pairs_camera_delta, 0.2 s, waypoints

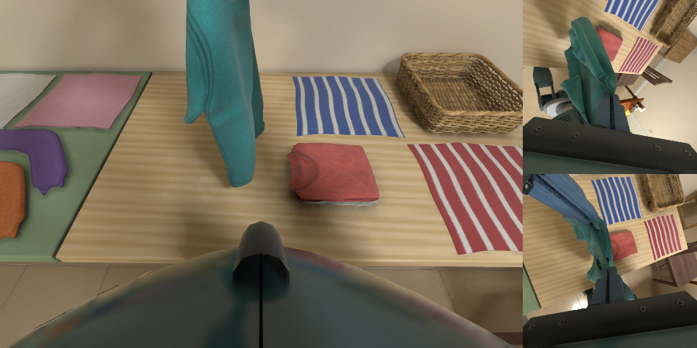R -56 -187 187, 35 32 88, 94 -11 -33, 2. L -60 -266 248, 57 69 45, 82 -47 -32, 4. Base. Head 0 52. Camera 429, 0 -62 -79

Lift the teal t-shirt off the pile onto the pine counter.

R: position x=+0 y=+0 z=+0 rotation rx=-0.1 ry=+0.0 rz=+0.0 grip=+3 | L: position x=+0 y=+0 z=+0 rotation rx=+0.1 ry=+0.0 rz=-0.1 grip=-4 | base forward=-1 left=+34 turn_left=-0.1 | head pan=+0.1 tilt=+0.0
